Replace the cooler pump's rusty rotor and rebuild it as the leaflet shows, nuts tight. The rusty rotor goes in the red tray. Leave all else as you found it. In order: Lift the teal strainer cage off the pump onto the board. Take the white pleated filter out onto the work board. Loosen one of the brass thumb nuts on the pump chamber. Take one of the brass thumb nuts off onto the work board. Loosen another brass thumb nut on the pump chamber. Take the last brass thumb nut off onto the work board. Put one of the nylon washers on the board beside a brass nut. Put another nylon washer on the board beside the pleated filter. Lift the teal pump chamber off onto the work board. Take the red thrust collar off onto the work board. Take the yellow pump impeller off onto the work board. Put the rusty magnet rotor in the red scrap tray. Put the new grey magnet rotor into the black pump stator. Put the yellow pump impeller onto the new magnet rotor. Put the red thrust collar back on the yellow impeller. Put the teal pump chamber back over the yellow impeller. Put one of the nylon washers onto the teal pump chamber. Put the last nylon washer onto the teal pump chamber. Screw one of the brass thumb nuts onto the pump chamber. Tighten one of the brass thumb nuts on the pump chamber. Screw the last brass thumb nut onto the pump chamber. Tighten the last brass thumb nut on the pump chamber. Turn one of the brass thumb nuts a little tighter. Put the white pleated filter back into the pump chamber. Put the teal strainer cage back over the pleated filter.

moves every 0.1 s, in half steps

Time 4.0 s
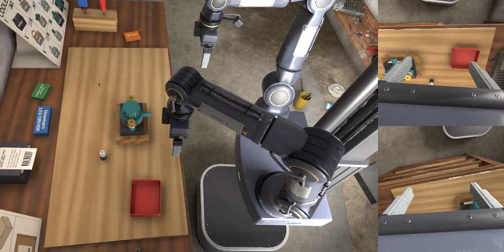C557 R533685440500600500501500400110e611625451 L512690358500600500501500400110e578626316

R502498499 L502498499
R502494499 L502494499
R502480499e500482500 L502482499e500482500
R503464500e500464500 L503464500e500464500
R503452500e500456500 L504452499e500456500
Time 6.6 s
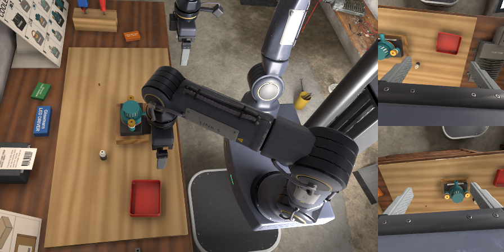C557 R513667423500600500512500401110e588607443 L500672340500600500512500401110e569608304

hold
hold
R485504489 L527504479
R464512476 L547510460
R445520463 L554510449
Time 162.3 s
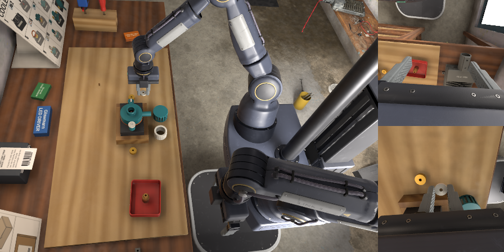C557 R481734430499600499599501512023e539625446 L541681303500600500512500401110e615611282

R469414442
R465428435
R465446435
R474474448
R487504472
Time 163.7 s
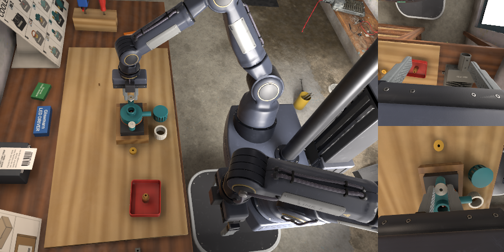C557 R472723414500600499599501512023e536624439 L541681303500600500512500401110e615611282

R501498502
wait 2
R503500500
R502502499
R502508499
R503512500
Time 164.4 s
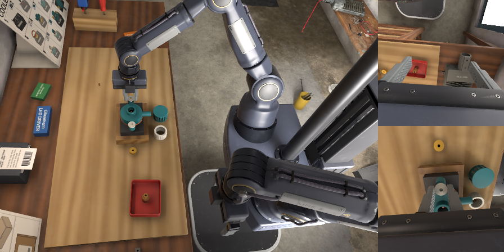C557 R472724414500600499599500512023e535624438 L541681303500600500512500401110e615611282

R503508500
hold
hold
R501508502
R503516503500500500513
R503514503
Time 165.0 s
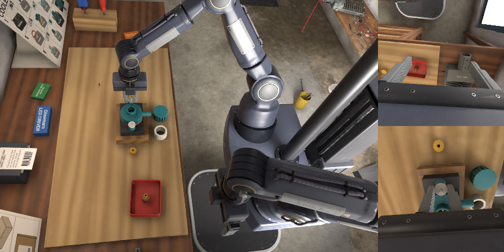C557 R472727414500600499599500513023e534625439 L541681303500600500512500401110e615611282

hold
hold
hold
hold
hold
hold
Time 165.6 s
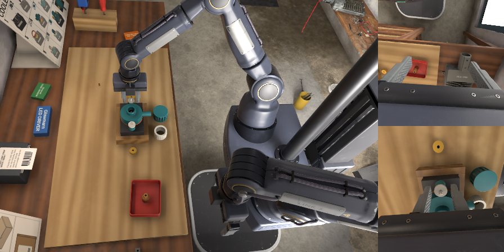C557 R473728415500600499599500512036e534626439 L541681303500600500512500401110e615611282

R502476499
R501456502
R500456518501492502500
R498476538500484500497
R494516555500478500500
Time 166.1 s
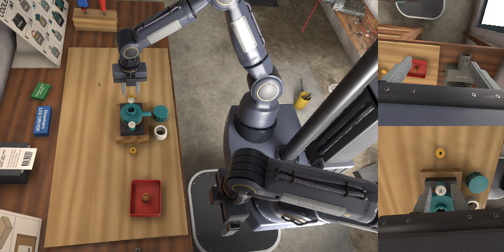C557 R472720420499600499598501521036e538623441 L541681303500600500512500401110e615611282

R492552562500472500500
R496570556500470500500
R498572547500472500500
R499566530500476500500
R499552514500482503500
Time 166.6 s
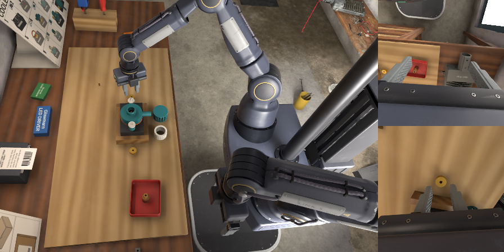C557 R470739432500600499590500544033e532632448 L541681303500600500512500401110e615611282

R501526504500490503500
hold
hold
hold
hold
R502514499
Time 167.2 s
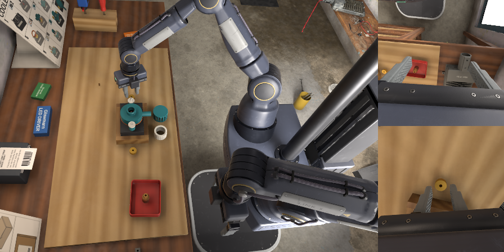C557 R470741433499600499588501547033e531634448 L541681303500600500512500401110e615611282

R500528500
R500530500
R503524500
R503512500
hold
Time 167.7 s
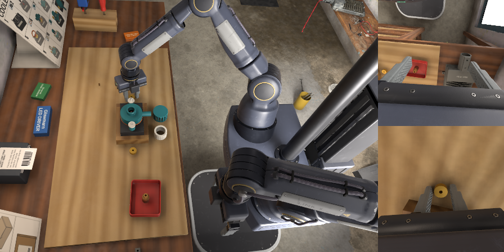C557 R470748433499600499588501547033e528637448 L541681303500600500512500401110e615611282

hold
R502498499500500500467
hold
hold
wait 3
R503494500500498500500
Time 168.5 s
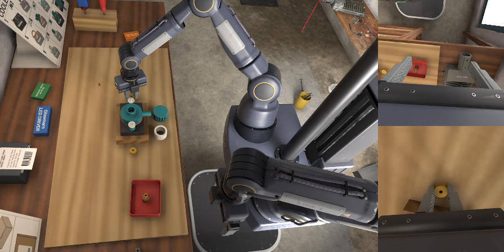C557 R470748433499600499588501547024e528637448 L541681303500600500512500401110e615611282

R503474500500482500500
R502448499500460500500
R501420489500430500500
R503404479500404500500
R506406464500394500500
